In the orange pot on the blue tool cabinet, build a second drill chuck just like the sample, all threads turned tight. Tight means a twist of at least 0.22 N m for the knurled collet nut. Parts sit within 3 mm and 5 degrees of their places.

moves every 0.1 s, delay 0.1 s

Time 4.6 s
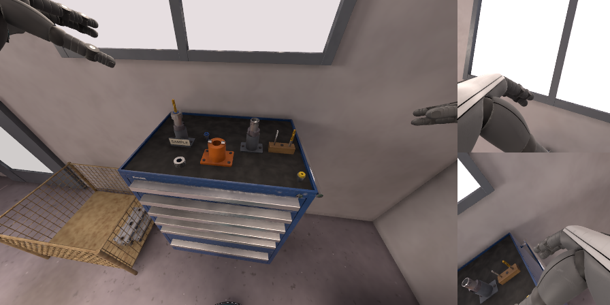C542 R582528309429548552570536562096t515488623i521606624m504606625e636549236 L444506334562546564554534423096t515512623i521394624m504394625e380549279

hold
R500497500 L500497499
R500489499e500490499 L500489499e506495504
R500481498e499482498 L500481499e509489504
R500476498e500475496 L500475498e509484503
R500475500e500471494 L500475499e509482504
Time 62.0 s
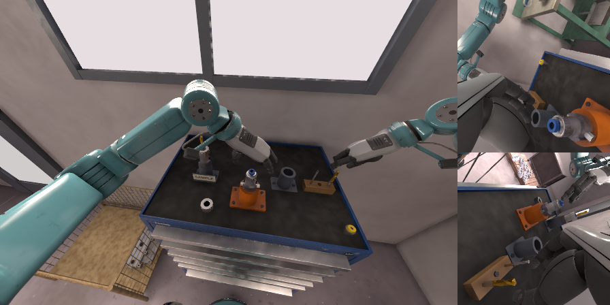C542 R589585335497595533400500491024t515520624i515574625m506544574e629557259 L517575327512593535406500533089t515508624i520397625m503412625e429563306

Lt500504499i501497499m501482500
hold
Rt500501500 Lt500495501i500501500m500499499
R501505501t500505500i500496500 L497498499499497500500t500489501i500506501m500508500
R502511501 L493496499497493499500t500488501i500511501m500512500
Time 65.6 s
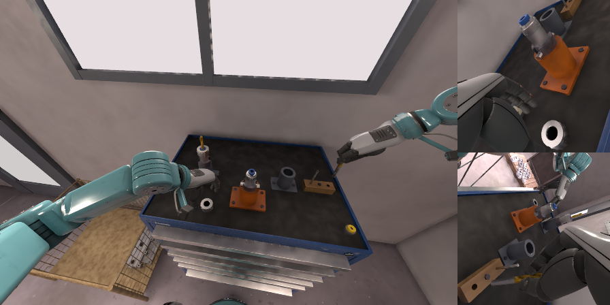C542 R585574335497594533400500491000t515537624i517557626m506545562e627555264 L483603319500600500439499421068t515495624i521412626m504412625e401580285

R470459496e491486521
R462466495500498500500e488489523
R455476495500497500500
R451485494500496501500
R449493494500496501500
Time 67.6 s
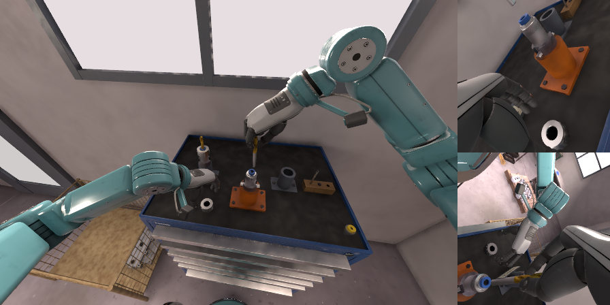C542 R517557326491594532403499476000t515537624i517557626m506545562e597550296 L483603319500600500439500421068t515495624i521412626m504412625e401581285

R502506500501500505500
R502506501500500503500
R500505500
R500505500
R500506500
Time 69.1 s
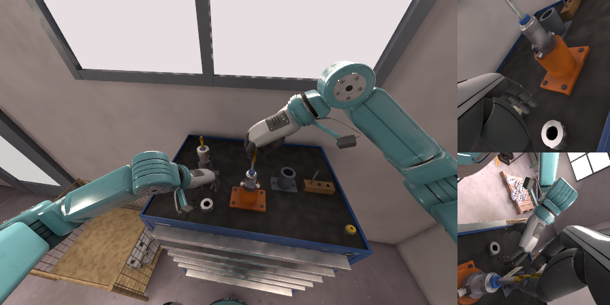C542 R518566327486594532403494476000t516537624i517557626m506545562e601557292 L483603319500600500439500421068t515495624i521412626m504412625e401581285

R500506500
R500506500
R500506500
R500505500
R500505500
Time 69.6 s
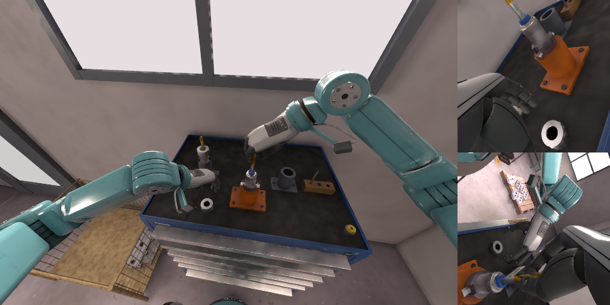C542 R518569327486594532403494476000t517537624i517557626m506545562e601559291 L483603319500600500439499421068t515495624i521412626m504412625e401581285

R500505500
R500505500
R500506500
R500506500
R500505500
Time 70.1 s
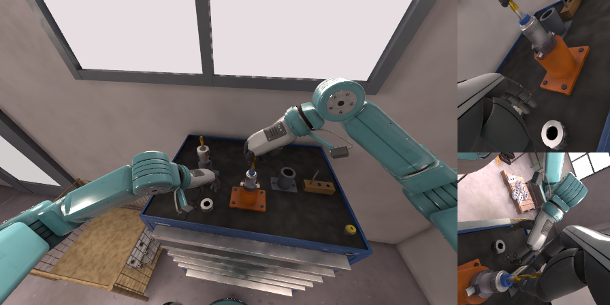C542 R518572327486594532403494475000t517537624i517557626m506545562e601561290 L483603319500600500439499421068t515495624i521412626m504412625e401581285

R500505500
R500506500
R500506500
R500506500
R500505499
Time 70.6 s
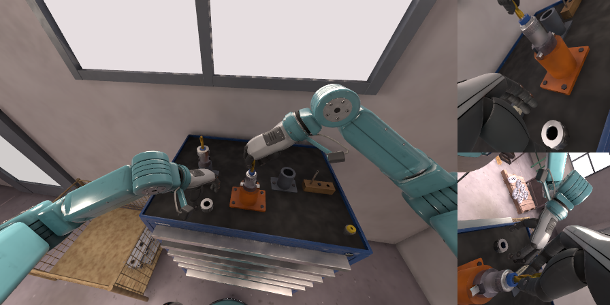C542 R518575327486594532403494476000t516537624i517557626m506545562e602563290 L483603319500600500439499421068t515495624i521412626m504412625e401581285

R500500500
hold
hold
Rt500510497
hold
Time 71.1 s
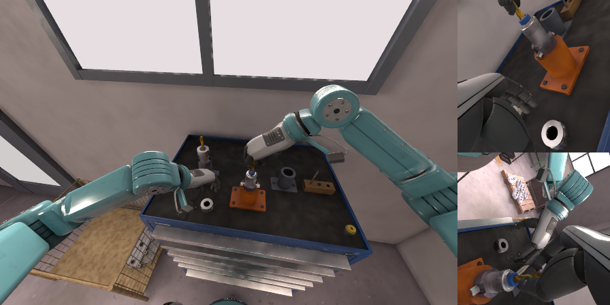C542 R518575327486594532403494476000t517537624i517557626m506545562e602563290 L483603319500600500439499421068t515495624i521412626m504412625e401581285

hold
Rt501509498
R500501500t500504499i500496499
Rt501500500i500501500
Rt500499500i500501500
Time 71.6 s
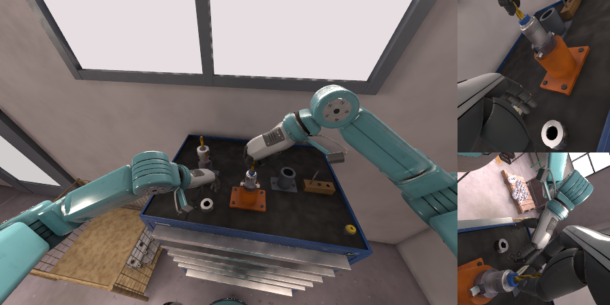C542 R518575327486594532403494476000t516536625i516558626m506545562e602563290 L483603319500600500439500421068t515495624i521412626m504412625e401581285

R501497500t500498500i500502500
R500493500t500498500i500502500
R500487500t500496500i499504500
R500483500t500491500i499509500m500499505
R500479500t499491500i499509500m500499504
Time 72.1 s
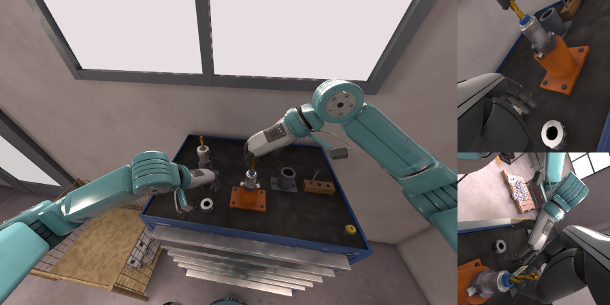C542 R518570327486594532403494476008t516531625i516563626m506545563e601560291 L483603319500600500439499421068t515495624i521412626m504412625e401581285

R500479500m500499508
R500483500m500500505
R500488500m500500503
R500493500m500500502
Rm500500502
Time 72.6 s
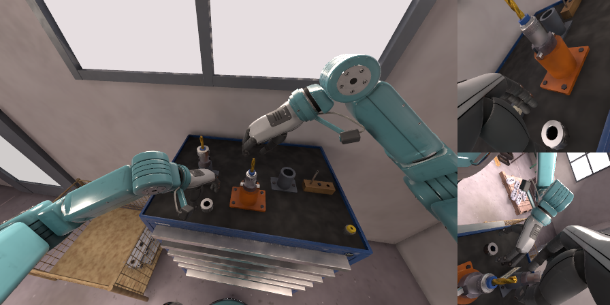C542 R518562326486594532403494476017t515525625i515569626m506544570e600556293 L483603319500600500439500421068t515495624i521412626m504412625e401581285

Rm500500502
Rm500500502
R501500500m500500502 L500501500t500497500i500502500m500503500
R507498497 L500506500t500495500i500504500m500505500
R516496495 L499512500t500495500m500505500
R525494492 L499515499t500495500i500504500m500505500
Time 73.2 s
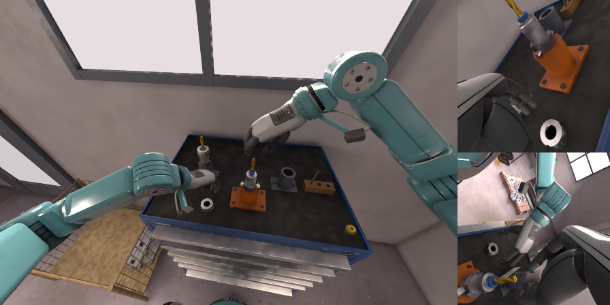C542 R521561325486594532403494476017t515525625i515569626m507543574e602555292 L483606319500600499439499421061t515491624i521415626m504416625e401582284

R531493489 L500517499t500495500i500504500m500505500
R538491486 L500516500i500504500m500505500
R542489485 L500513500t500496500i500505500m500505500
R544489485 L500510500t500496500i500505500m500505500
R545489485 L500507500t500496500i500505500m500505500
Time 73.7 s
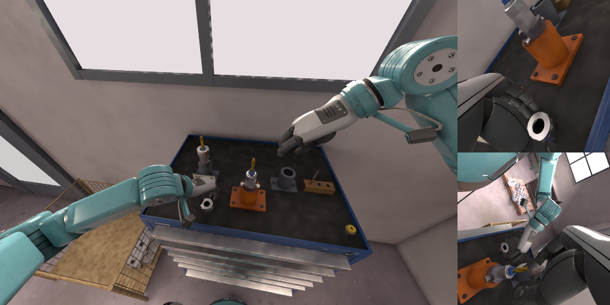C542 R541556318486594532403494476017t515525625i515569626m507543574e617554279 L483613319500600500439499421048t516485624i521421626m504423625e400584281

R545489485 Lt500496500i500506500m500505500
R543489485 Lt500496500i500506500m500505500
R538491487 Lt500496500i500506500m500505500
R531492490e516491474 Lt500496500i500506500m500501500
R522494493e511492481 Lt500498500i500502500m500501500
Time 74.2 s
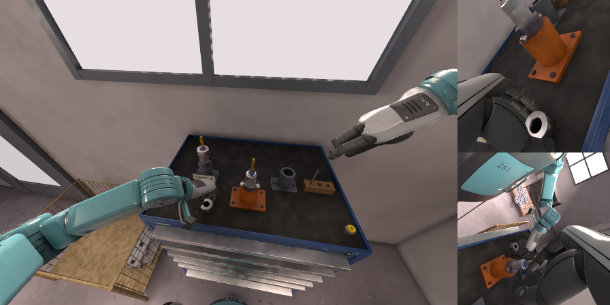C542 R563550311486594532403494475017t515525625i515569626m507543574e628550263 L483614319500600500439500421038t516481625i521429626m504429626e400585280

R515496495e505496490 Lt500493499i500505499m500502499
R507499498e502499496 Lt500488498i499507498m500504499
Lt501486497i499508497
R500500500 Lt501485497i499510498m500506499
hold
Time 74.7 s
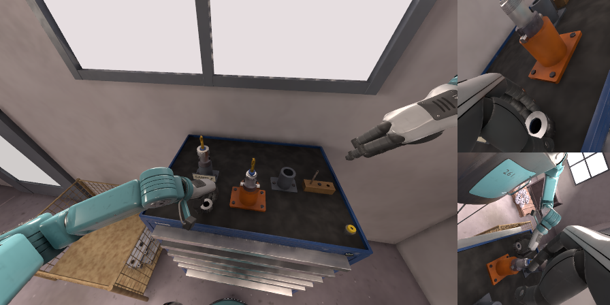C542 R567549310486594532403494476017t515525625i515569626m507543574e630549260 L483614319500600499439499421036t515480624i521429625m504429625e400585280

L500499500i500510498
R500500500 L500494500
L500486500
L502477500
L503469501500499500500
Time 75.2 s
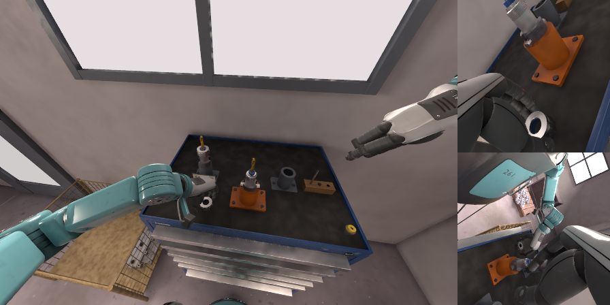C542 R567549310486594532403494476017t515525625i515569626m507543574e630549260 L483608319500600500439500421035t515480624i521430626m504430626e401583283

L506459502500493500500
L509453502500488500500
L511450502500485500500e531478533
L512450502500485500500e528463535
L513450503500485500500e523448534
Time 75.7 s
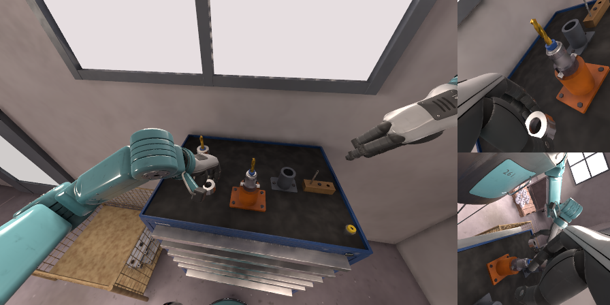C542 R567549310486594532403494476017t515525625i515569626m507543574e630549260 L488584320500600500457500410035t515480624i521430626m504430626e413572298

L513451503500485500500e521440530
L513451503499483500500e523437524
L515452504499481500500e526435517
L518458504500478500500e528436510
L521468504501475500500e531437503
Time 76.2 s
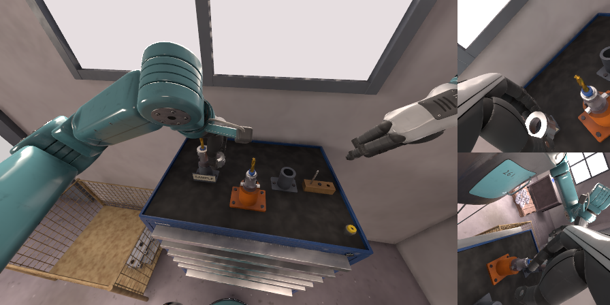C542 R567549310486594532403494476017t515525625i515569626m507543574e630549260 L496559322500600499490499401035t515480624i521430626m504430626e426538309

L523483505501473500500e533447499
L523495506500473500500e535458495
L522503506500473500500e537470494
L522506506501473499500e539478493
L521509504501473499500e539481491
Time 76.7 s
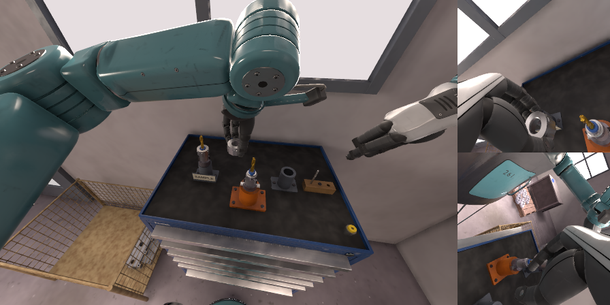C542 R567549310486594532403494476017t515525625i515569626m507543574e630549260 L508556325500600499540499408035t515480624i521430626m504430626e446517307

L520511504501474499500e539486490
L518509504500477500500e535494491
L515508504500482500500e529497492
L511506503501487500500e521498493
L508504501501491499500e514499495
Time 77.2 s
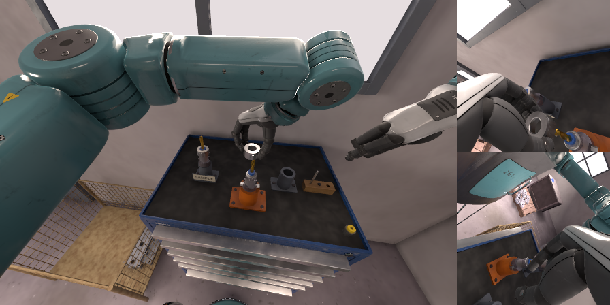C542 R567550310486594532403494476017t515525625i515569626m507543574e630549260 L517561327500600500572500430035t515480624i521430626m504430626e463513302

L504502500500495499500
hold
hold
hold
L500504500
L500509500t502486498m500506498e500500500
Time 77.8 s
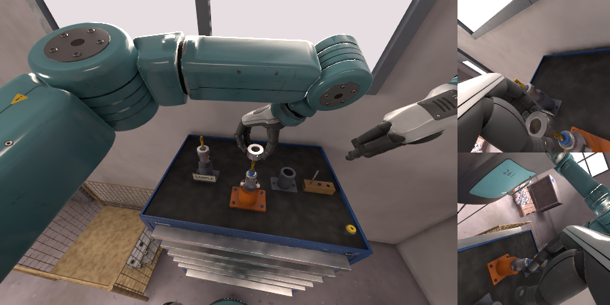C542 R567549310486594532403494476017t515525625i515569626m507543574e630549260 L518562327501600500575499433035t515480624i521430626m504430626e464514302

L499513500e500502501
L499516499e499504502
L500521500
L500524500
L500523500
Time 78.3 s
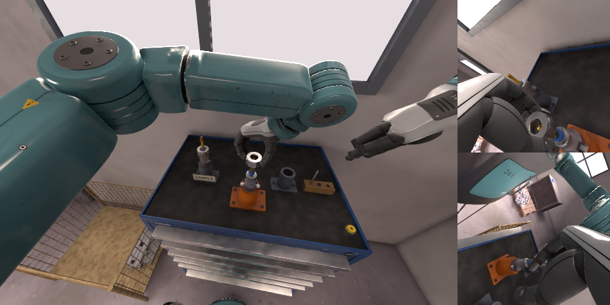C542 R567550310486594532403494476017t515525625i515569626m507543574e630549260 L517571327501600500575499433035t516480625i521430625m504430625e464517303

L500518500
L500513500
L500509500
L500504500
hold
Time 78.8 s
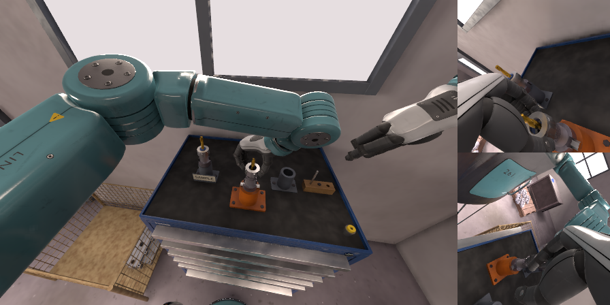C542 R567550310486594532403494476017t515525625i515569626m507543574e630549260 L517579327501600500575499433035t516480625i521430625m504430625e465521304

hold
L500501500
L500503500
L500504500
L500504500
L500504500
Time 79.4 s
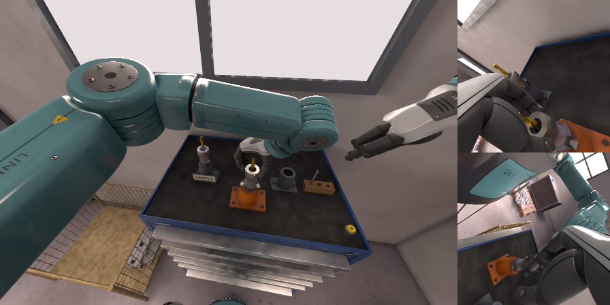C542 R567550310486594532403494476017t515525625i515569626m507543574e630549260 L517580327501600500575499433035t516480625i521430625m504430625e465522305

L500504500
L500504500
L500504500
L500504499
L500499500
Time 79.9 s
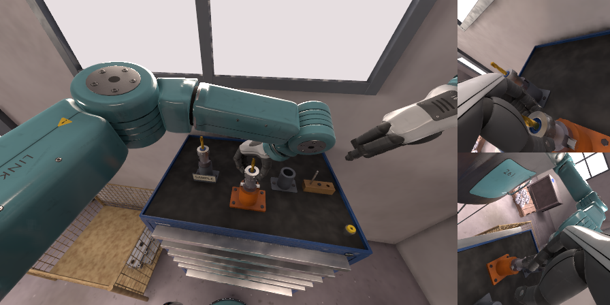C542 R567550310486594532403494476017t515525625i515569626m507543574e630549260 L517582327501600500575500433035t516480625i521430625m504430625e465523305

L500499500
hold
hold
Lt500485497i499509498
hold
L500500499500505500500
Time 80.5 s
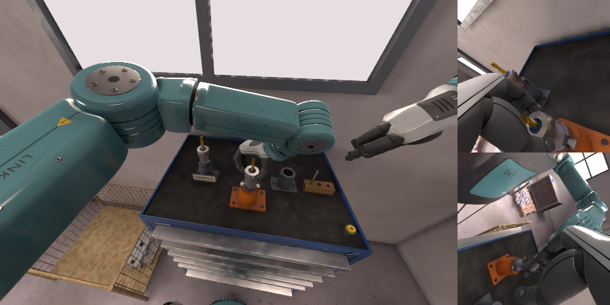C542 R567550310486594532403494476017t515525625i515569626m507543574e630549260 L517582327501600500575499433035t516480625i521430625m504430625e465523305

L500500499500519501500e488503505
L501500500500534500500
L501500500500545500500
L501500500500551500500
L501501500500554500500
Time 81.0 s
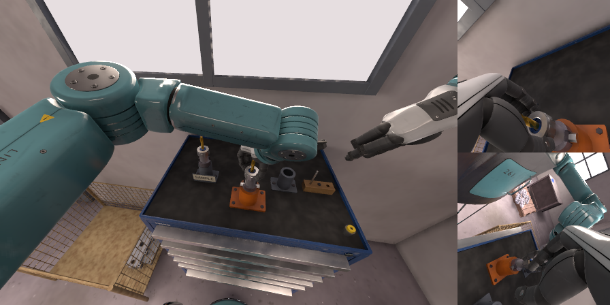C542 R567550310486594532403494476017t515525625i515569626m507543574e630549260 L518582327500600500529500404035t516480625i521430625m504430625e450522308

L500500499500555500500
L500500499499554500500e453507501
L500501499499553500500
L500501499500551500500t499486497m501505498
L500501499500548500500e477511498
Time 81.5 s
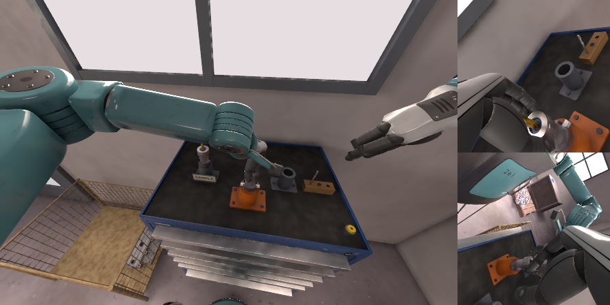C542 R567550310486594532403494476017t515525625i515569626m507543574e630549260 L518582327499600500435499424035t516480625i521429626m504430625e427527308

L500500500499546500500
L500500500499544500500
L500500500500545500500
L500500500500547500500
L500501500500550500500
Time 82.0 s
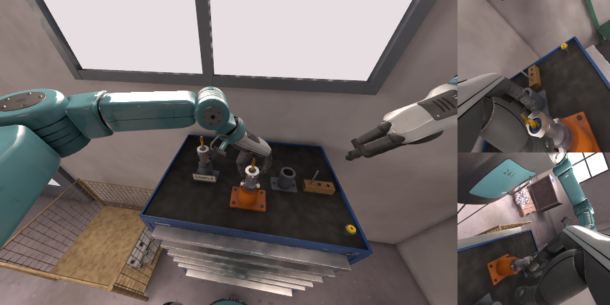C542 R567549310486594532403494476017t515525625i515569626m507543574e630549260 L518582327499600500400499499036t515480624i521429625m504430625e427536309

L499501500500553500500
L499500500500554500500
L500500500500555500500
L500501499501553500500e559490496
L500500500501547500500e556481492
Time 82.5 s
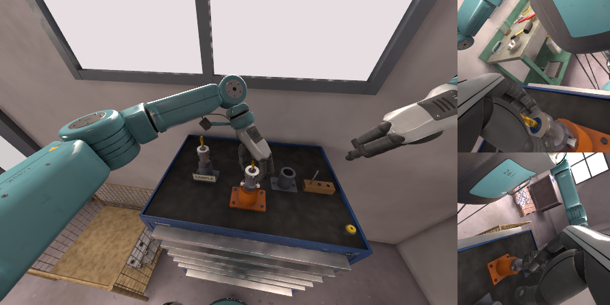C542 R567549310487594532403494476017t515525625i515569626m507543574e630549260 L518582326500600500443501582036t516480624i521430625m504430625e452540310

L500500500501537501500
L500500500501520501500
L500500500501507501500
hold
hold
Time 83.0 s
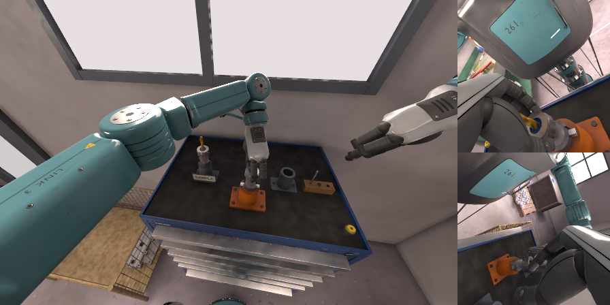C542 R567550310486594532403494476017t515525625i515569626m507543574e630549260 L518582326501600500483500599036t516480624i521430625m504430625e464537307

L500500500500497501500t499488498i500507499m500504499
L500500500500492501500t500496500i500503500m500501500
L500500500500485501500t500501500i500499500m500499500
L500500500500477500500t501501500m500499500e471500507
L500501500500464500500t501502500i500498500m500498500
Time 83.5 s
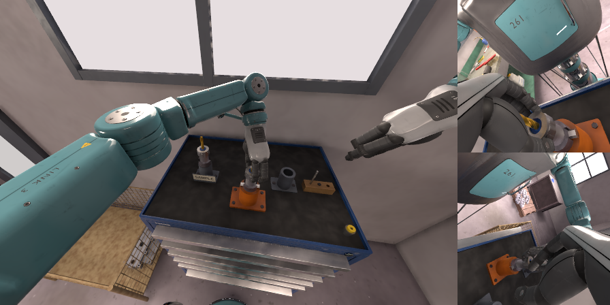C542 R567550310486594532403494476017t515525625i515569626m507543574e630549260 L518582326500600500467500595038t515482625i521429626m504429625e456538309

L500500500500453500500t501502500i500498500m500498500
L500500500500449500500t501504500i500496500m500496500e444495502
L500499500500448499500t500502500
L500500500500448499500t500500499i500497500m500497500
L501500500500450499500t500499500m500498500e468469492
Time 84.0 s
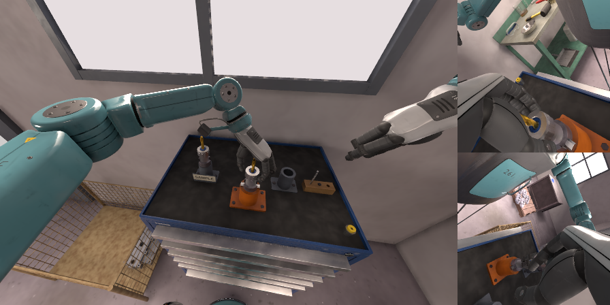C542 R567550310486594532403494476017t515525625i515569626m507543574e630549260 L518582326499600500406499535046t516485625i521424626m504425625e430534310

L501499500500455499500t500499500
L500499500500460499500e496457490
L501500500500462499500t499499500
L500500500499462500500
L500500500499462500500e510489498
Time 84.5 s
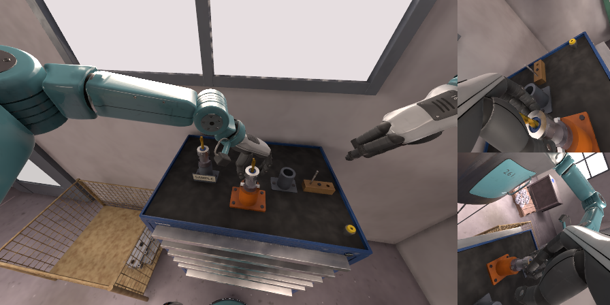C542 R567550310486594532403494476017t515525625i515569626m507543574e630549260 L518582326499600500409499459046t515484624i521423626m504423625e428513305

L501499501500460500500e513502503
L501500501500454499500
L501499501500449499500e538491499
L501499501501448500500
L500500501500447500500e549494495
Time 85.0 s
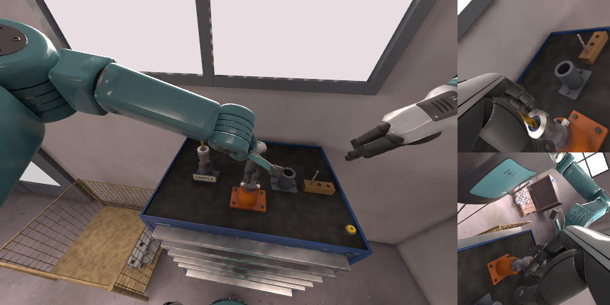C542 R567550310487594532403494476017t515525625i515569626m507543574e630549260 L518582327500600499469499405045t515484624i521423626m504423625e443511305

L500500502500447500500e544509499
L500500501500448500500e538534506
L500501500500448500500e536544506
L499501500500447501500
L499501499500447501500
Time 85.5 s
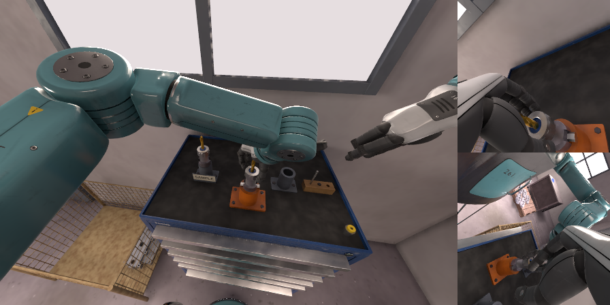C542 R567549310487594532403494476017t515525625i515569626m507543574e630549260 L518582327501600500562499421045t515484624i521423626m504423625e464524305

L499500499500450500500e532506489
Re501499498 L499500500500457500500e528496487
L499499501500468500500e522493488
L500500500500483500500
hold
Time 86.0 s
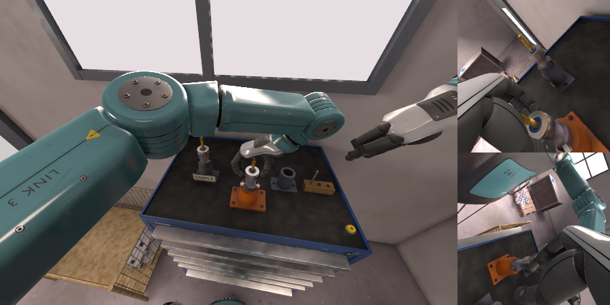C542 R567550310486594532403494476017t515525625i515569626m507543574e630549260 L517582327500600500599499486045t515484624i521423626m504423625e476524300

hold
hold
Lt500495500i500506500m500505500
hold
Lt500495500i500506500m500505500
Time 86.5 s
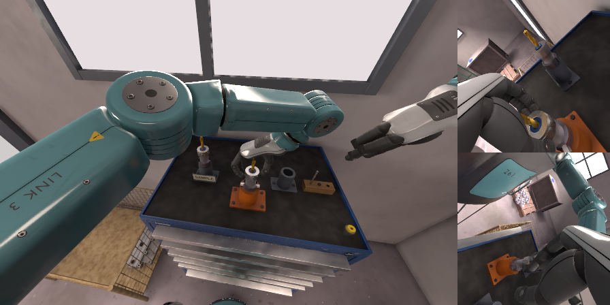C542 R567550310486594532403494476017t515525625i515569626m507543574e630549260 L518582327501600500599499488039t515481624i521427626m504427625e476525300

Lt500501500i500501500m500505500
Lm500505500
Lt500496499i500505499m500501499
Lt501489498i500508498m500501499
Lt501488498
L500500500500506500500m500502499
L500500500500520500500i499507499m500503499e489498506
L500500500500534500500e479501511
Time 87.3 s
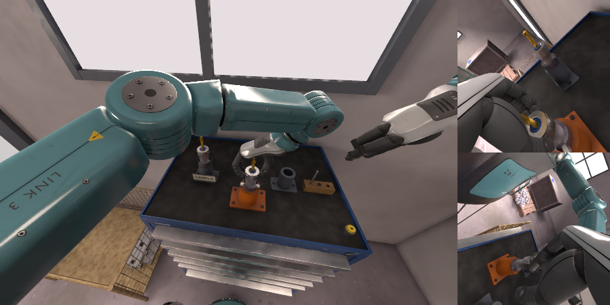C542 R567550310486594532403494476017t515525625i515569626m507543574e630549260 L517582327500600500598499480036t515480624i522429625m504429625e474524301

L500500500500544500500
L501500500500549500500t500489498i499508498e467493511
L501500500500551500500t500488498i500509498e462501513
L501500500500552500500t500486498i500510498m500504499
L500500499499552500500e457503510
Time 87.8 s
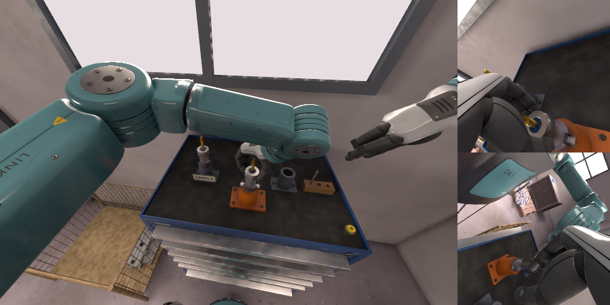C542 R567550310486594532403494476017t515525625i515569626m507543574e630549260 L518582327500600500549500413036t516480624i521429626m504429625e456524308

Re500500500 L500500499499551500500e453508508
L500501499500551500500
L500501499500552500500
L500501499499552500500
L500501499499551500500e465508497
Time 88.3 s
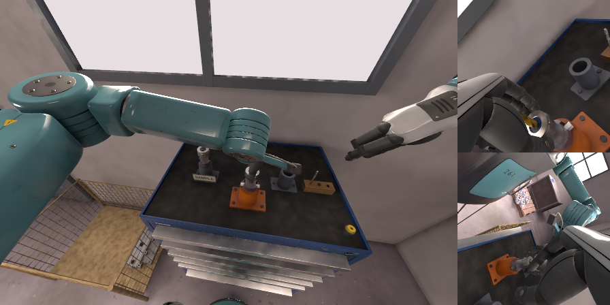C542 R567550310486594532403494476017t515525625i515569626m507543574e630549260 L518582327500600500456500410036t516479624i522429626m504429625e432528309

L499501499500548500500
L499500499500546500500
L499501499499545500500t499487498m501504499
L499501499499544500500
L499501500499544500500e509517503
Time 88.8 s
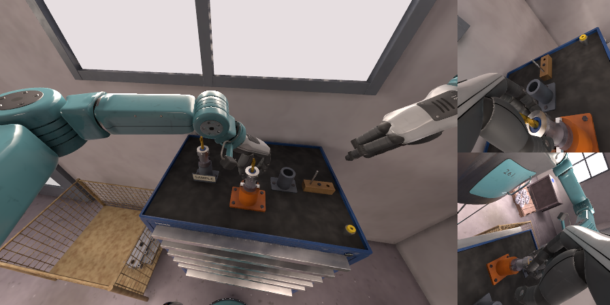C542 R567550310486594532403494476017t515525625i515569626m507543574e630549260 L518582327499600500403500476036t515479625i522429626m504429625e424535309

L499501500500545500500
L499501500500546500500
L499501500500549501500
L499501500501552500500e548502503
L499501500501553500500
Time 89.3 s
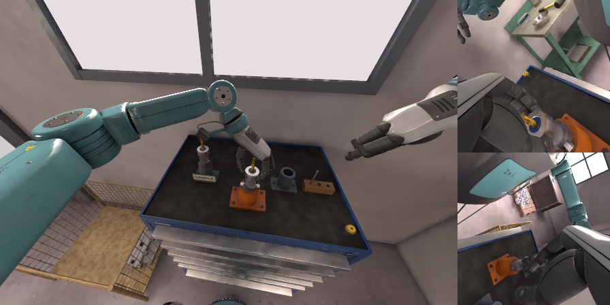C542 R567550310486594532403494476017t515525625i515569626m507543574e630549260 L517582326499600500419500558036t514479625i522429626m504428625e441541311

L499501500500550500500e556490494
L500500500500544501500
L500500500501533501500
L499500500501517500500
hold
